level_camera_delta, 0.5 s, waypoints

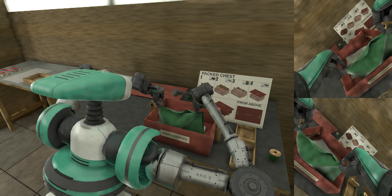R 214 474 725, 6 99 16, 31 -17 94, 0, tips 16 43 123, 16 59 124, 6 44 65, -10 42 58, -22 41 52. L 41 473 821, 11 98 14, -62 17 -77, 0, tips 15 -39 123, 16 -54 124, 7 -44 66, -10 -42 58, -21 -41 53. Base. Camera 1499, -3 47 88, 100 6 0

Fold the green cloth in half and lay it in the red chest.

R522559542500500500500t500501500i500498499m500500499r500500500l500500500 L522560543500500500500t500497499i500503499m500500500r500499500l500500500 B500500500
